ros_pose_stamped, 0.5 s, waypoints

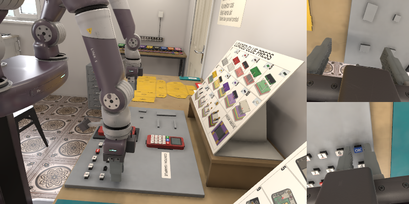R 420 -245 877, 0 0 -100, -1 -100 0, 24. L 403 217 943, 1 0 -100, 0 -100 0, 94. Base. Camera 502 -679 1274, 0 92 -39, 100 3 7
right_pose: {position: {x: 0.4199, y: -0.2445, z: 0.8771}, orientation: {x: -1.000, y: 0.004, z: 0.000, w: 0.001}}
right_gripper: {position: 0.0240}
left_pose: {position: {x: 0.4030, y: 0.2173, z: 0.9434}, orientation: {x: 1.000, y: -0.001, z: 0.006, w: 0.001}}
left_gripper: {position: 0.0940}
base: {forward: 0.0000, left: 0.0000, turn_left: 0.000}

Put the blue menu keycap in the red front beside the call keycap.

right_pose: {position: {x: 0.4204, y: -0.2444, z: 0.8712}, orientation: {x: -1.000, y: 0.004, z: -0.001, w: 0.001}}
right_gripper: {position: 0.0130}
left_pose: {position: {x: 0.4032, y: 0.2173, z: 0.9433}, orientation: {x: 1.000, y: -0.001, z: 0.006, w: 0.001}}
base: {forward: 0.0001, left: 0.0001, turn_left: 0.000}
